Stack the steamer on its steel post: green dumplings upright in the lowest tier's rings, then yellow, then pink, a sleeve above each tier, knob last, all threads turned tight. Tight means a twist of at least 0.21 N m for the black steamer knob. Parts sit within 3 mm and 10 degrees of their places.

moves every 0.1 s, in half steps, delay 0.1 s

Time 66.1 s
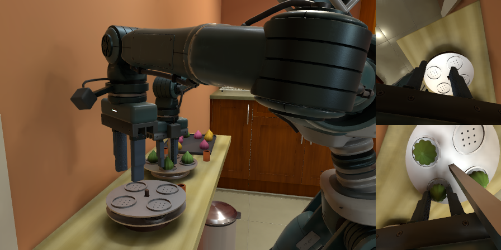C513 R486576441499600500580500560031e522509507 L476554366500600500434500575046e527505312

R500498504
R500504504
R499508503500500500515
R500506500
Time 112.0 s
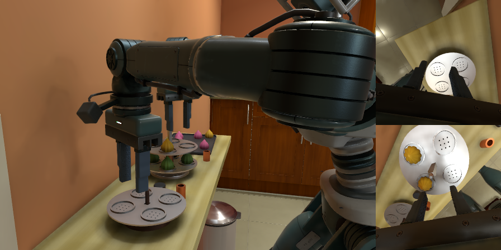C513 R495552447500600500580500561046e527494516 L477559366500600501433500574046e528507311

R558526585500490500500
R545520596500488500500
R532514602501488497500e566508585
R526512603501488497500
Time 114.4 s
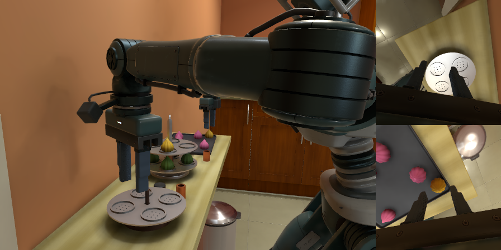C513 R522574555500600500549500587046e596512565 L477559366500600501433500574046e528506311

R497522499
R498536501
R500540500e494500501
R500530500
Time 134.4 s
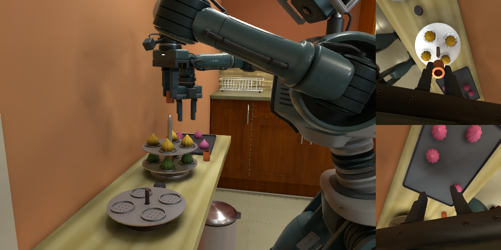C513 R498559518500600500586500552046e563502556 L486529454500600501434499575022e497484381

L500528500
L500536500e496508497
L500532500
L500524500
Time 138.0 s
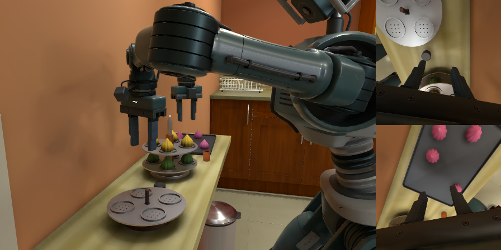C513 R498559518500600499586500552046e563502556 L473557412499600501417499555050e501498342

L510506402499482498500
L508510403498482501500e549508427
L509522404498484501500e551512432
L508534412500486500500
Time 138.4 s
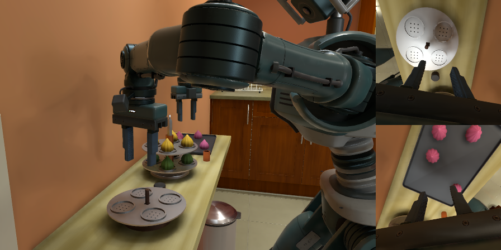C513 R498559518500600499586500552046e563501556 L475559393499600501411499545050e509500329

L507550432499490498500
L504558454
L502548477500498500500
L500532491
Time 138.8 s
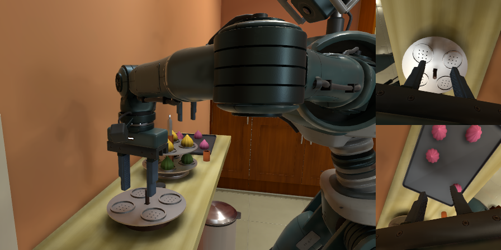C513 R498559518500600499586500552046e563501556 L477570380500600501408500539050e518506319

L499516498
hold
hold
hold
L500506500
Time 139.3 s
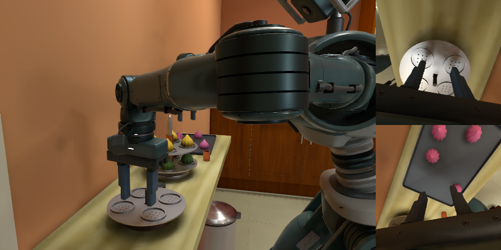C513 R498559518500600500586500552046e563501556 L477573379500600501408499539050e518507318

L500514500
L500520500500498500500
L500524500
L500520500
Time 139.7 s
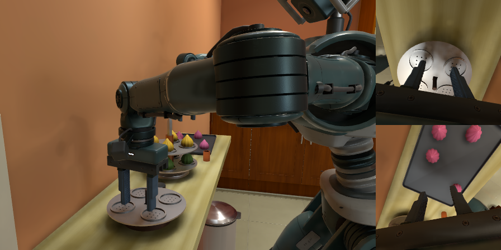C513 R498559518500600500586500552046e563501556 L477577379500600501408499538050e518508318

L500510500
hold
L501502502500500500460
L501502502500500500460
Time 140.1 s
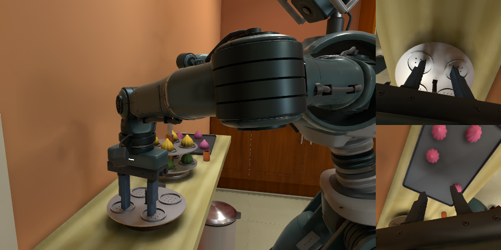C513 R498559518500600500586500552046e563501556 L477579379500600501407500538046e518509318

L500502500500500500460
L500500500500500500463
hold
hold
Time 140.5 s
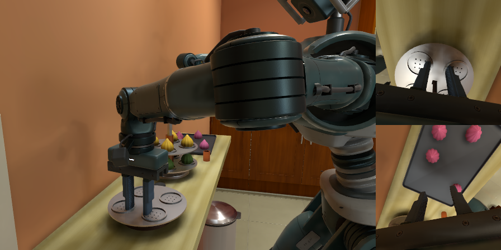C513 R498559518500600500586500552046e563501556 L477579380500600501407500538031e518509318

hold
L500492500
L500482500
L500466500
L500454500
L500434500e504474500
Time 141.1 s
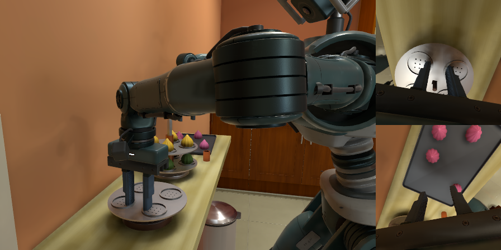C513 R498559518500600500586500552046e563501556 L477574380500600501408499538031e519507318

L501418506
L503412530500504500500
L504418554500508500500
L503430574499514498500
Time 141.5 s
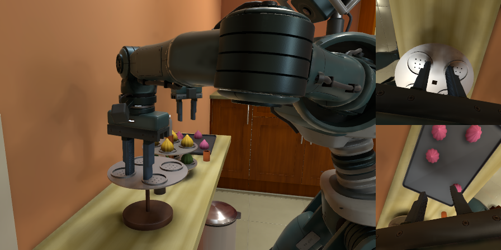C513 R498559518500600500586500552046e563502556 L477556384499600501408499540031e516500321

L506444589500520500500
L506456595500522500500
L506460598500522500500e457464575
L505462600502522499500e461466579
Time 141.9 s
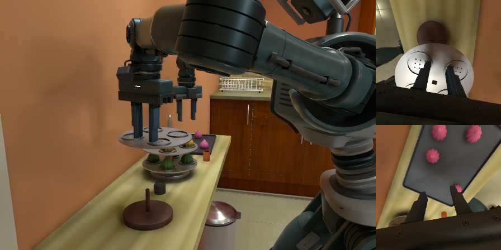C513 R498559518500600500586500552046e563501556 L478544403500600500415500553031e505493337

L506464598502520499500e466472581
L506464599500522500500e472474587
L506464599501522502500e477476589
L506468599501520502500e483480588
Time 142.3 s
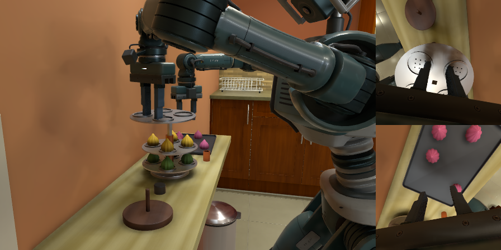C513 R498559518500600500586500552046e563501556 L479537423500600500424500565031e500488352

L506474593502516499500e488484588
L505490582502512499500
L503506565
L502516539501502502500
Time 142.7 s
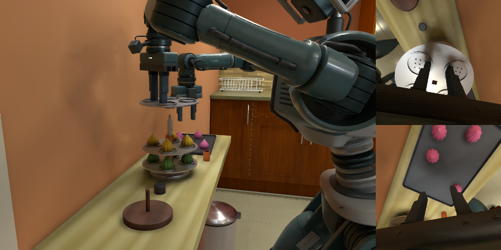C513 R498559518500600500586500552046e563501556 L480532443500600500433500574031e497485371

L501518515500502500500
L501512502
hold
hold
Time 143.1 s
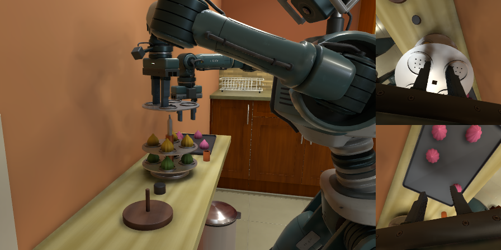C513 R498559518500600500586500552046e563501556 L480535449500600500434500575031e496486376

hold
L498506496500498500500
L496512495499498503500
L496516497
L500516500
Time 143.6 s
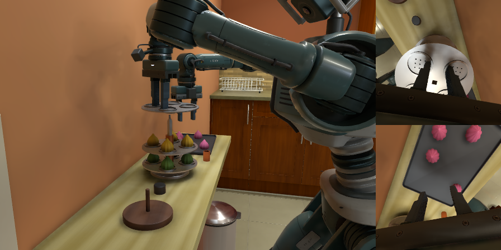C513 R498559518500600500586500552046e563501556 L479537448499600500433499574031e496487375

L502518499
L500518500
L500518500
L500520500
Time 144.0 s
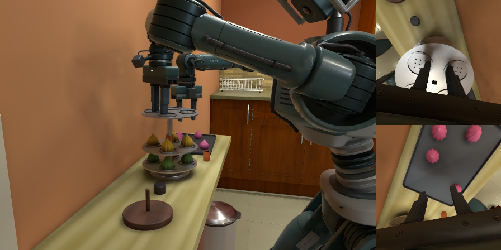C513 R498559518500600500586500552046e563501556 L479541448499600500433499574031e495489375

L500530500
L500538500
L500536500
L500530500
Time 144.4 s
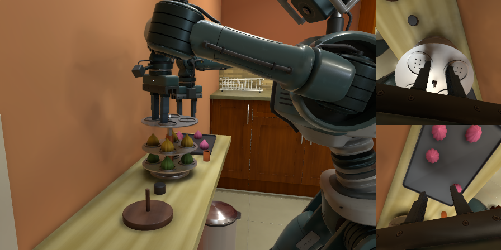C513 R498559518500600500586500552046e563501556 L479549448499600500433499574031e494492375

L500520500
L500512500500500500510
L500506500500500500504
L501500502500500500512
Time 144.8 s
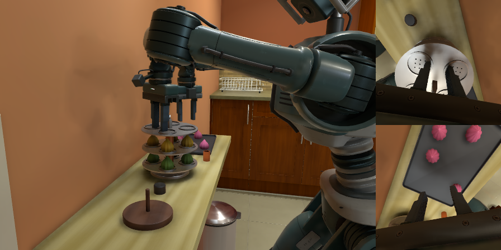C513 R498559518500600500586500552046e563501556 L479553448499600499433499574035e494494375

L503496501
L502494499
hold
hold
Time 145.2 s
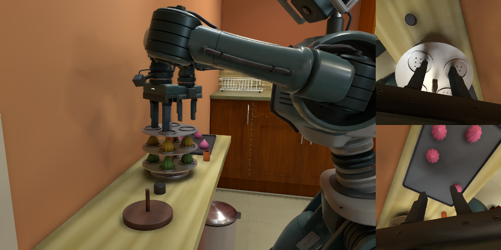C513 R498559518500600500586500552046e563501556 L480552448499600499433499574043e494494375

hold
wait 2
R503490501 L500488500
R508484498500502500500 L500474496500500500503
R529490490500506500500 L505466469
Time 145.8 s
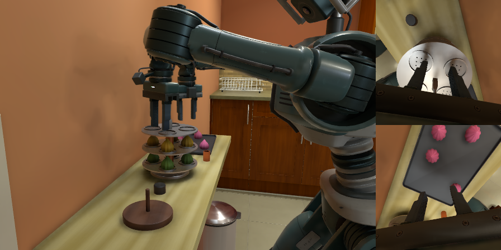C513 R498557518500600500586500551046e563501557 L480549448499600499433500574046e494492374

R550506484500508500500 L507468437e511480437
R562530481500510500500 L510478412e516486414
R562552481500512500500 L511490401501500497500e521496403
R545564487500510500500 L511498396e527506400
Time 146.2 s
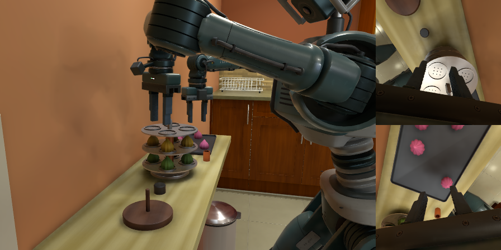C513 R511563514500600499590501544046e571503560 L482544430499600500433499574046e498490357

R525560492500508500500 L511502396
R513546496500506500500 L511504396
R506530499500504500500 L513506395
L511506405
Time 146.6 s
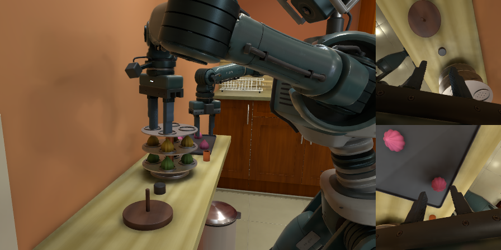C513 R515573513500600499591501540046e572507561 L484545410500600501433499574046e504492340

R498502501 L510508417
R498500501 L507510441
L504510467
L502506486
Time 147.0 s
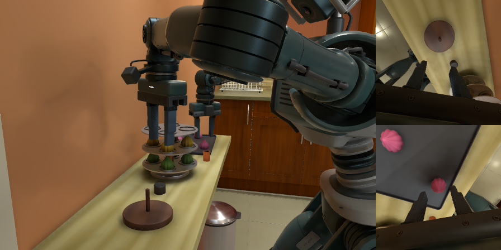C513 R515574513500600499592501540046e572507561 L487547393500600501433499574046e514498324

hold
hold
hold
R500510500
R500524500
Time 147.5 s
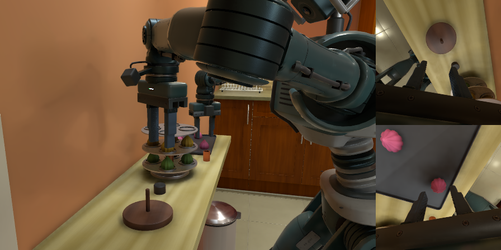C513 R515575513500600499592501540046e572508561 L487547393500600500433500574046e514498323

R500536500
R500540500
R501530502
R501516502
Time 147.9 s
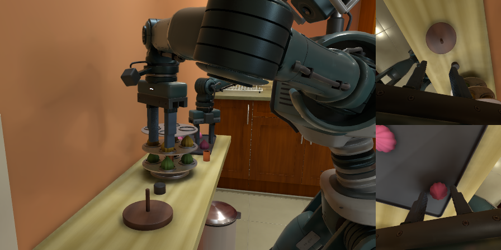C513 R515582513500600499592501540046e571510561 L487547393500600500433500574046e514498324

hold
hold
R500500500500500500488
hold
hold
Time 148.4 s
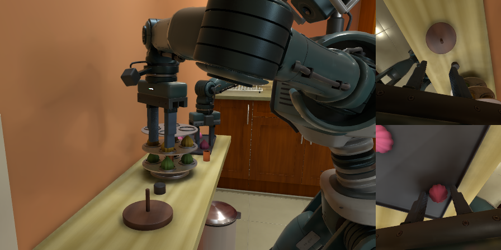C513 R515583513500600499592501540040e571511561 L487547393500600500433500574046e514498324

hold
R500500500500500500495
hold
hold
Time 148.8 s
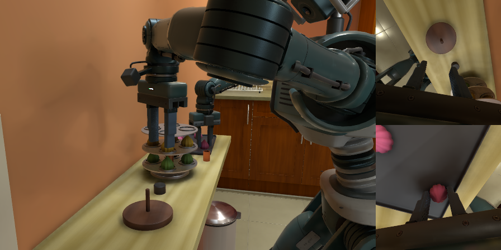C513 R515583513500600499592501540033e571511561 L487547393500600500433500574046e514498324

hold
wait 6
R500488500
R499472498
R498448496
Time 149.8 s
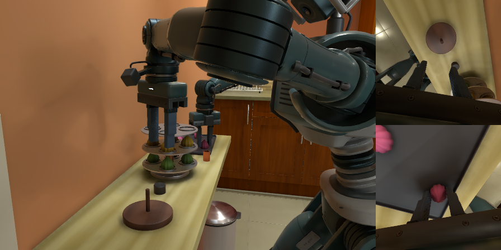C513 R515581513500600499592501540031e572510561 L487547393500600500433500574046e514498324

R496426493
R493412481
R488408466
R480414450e458458478
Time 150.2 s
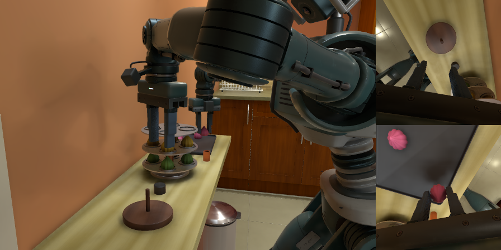C513 R514565510499600499592501540031e569504560 L487547393500600500433500574046e514498324

R474424437500498500500e444456467
R467440425e432462457
R466454417e429466450
R464462413
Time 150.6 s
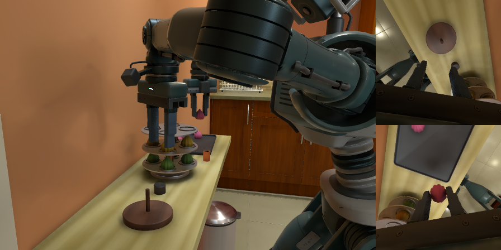C513 R507549495500600500591500541031e555495551 L487547393500600500433500574046e514498324

R462464409
R462466409
R463466411498498501500
R463466411
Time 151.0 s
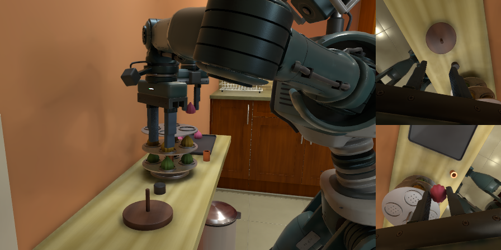C513 R499541475500600500591500541031e540490535 L487547393500600500433500574046e514498324

R463466411e453472418
R462468409
R465474410
R466488417
